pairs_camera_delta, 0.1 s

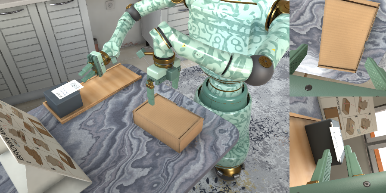R -272 -87 1136, -54 65 -54, -15 -70 -70, 26. L 65 -13 882, 4 76 64, 71 -47 52, 110. Base. Camera 752, -5 -76 -65

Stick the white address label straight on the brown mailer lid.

R: position x=-9 y=+13 z=-4 rotation rx=-1.7 ry=-2.0 rz=+0.2 | L: position x=+0 y=+0 z=+0 | base forward=+0 left=+0 turn_left=+0.0
